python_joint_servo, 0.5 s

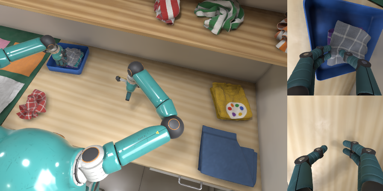R joints 98 80 -57 106 101 -89 47, 509 -243 917, 3 15 -99, 100 5 4, 40, tips 0 -29 146, 12 28 147, -12 28 147. L joints 105 59 -74 76 79 -74 -132, 685 239 844, 31 3 -95, 95 10 31, 19, tips 0 19 146, 12 -18 146, -12 -17 147. Torso joints 380. Base. Camera -57 -412 1842, 53 8 -84, 24 -97 6
right.servo_j([1.719, 1.389, -1.001, 1.843, 1.763, -1.556, 0.827])
right.gripper.move(0.040)
right.move_thumb(0.000, -0.029, 0.146)
right.move_index(0.012, 0.028, 0.147)
right.move_middle(-0.012, 0.028, 0.147)
left.servo_j([1.840, 1.038, -1.300, 1.323, 1.381, -1.293, -2.304])
left.gripper.move(0.019)
left.move_thumb(0.000, 0.019, 0.146)
left.move_index(0.012, -0.018, 0.146)
left.move_middle(-0.012, -0.017, 0.147)
torso.move(0.380)
base.move(0.000, 0.000, 0.000)

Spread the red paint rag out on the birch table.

left.servo_j([1.867, 1.038, -1.283, 1.296, 1.423, -1.344, -2.342])
left.gripper.move(0.022)
left.move_thumb(0.000, 0.020, 0.146)
left.move_index(0.012, -0.019, 0.146)
left.move_middle(-0.012, -0.018, 0.147)
